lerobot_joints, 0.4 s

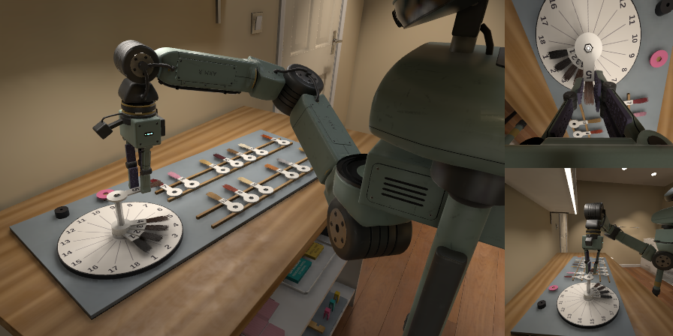R joints 46 112 -72 103 -64 98 -6, 669 98 130, 2 5 -100, 94 -35 0, 17. Torso joints 575. Base. Camera 120 564 518, 46 -76 -45, -85 -53 3
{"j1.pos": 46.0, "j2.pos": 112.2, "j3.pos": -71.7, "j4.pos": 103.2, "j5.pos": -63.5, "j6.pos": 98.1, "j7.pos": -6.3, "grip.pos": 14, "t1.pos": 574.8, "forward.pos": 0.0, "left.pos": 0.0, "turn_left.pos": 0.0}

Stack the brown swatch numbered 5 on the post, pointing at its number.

{"j1.pos": 46.3, "j2.pos": 111.0, "j3.pos": -73.0, "j4.pos": 104.9, "j5.pos": -64.8, "j6.pos": 96.6, "j7.pos": -5.8, "grip.pos": 10, "t1.pos": 574.8, "forward.pos": 0.0, "left.pos": 0.0, "turn_left.pos": 0.0}
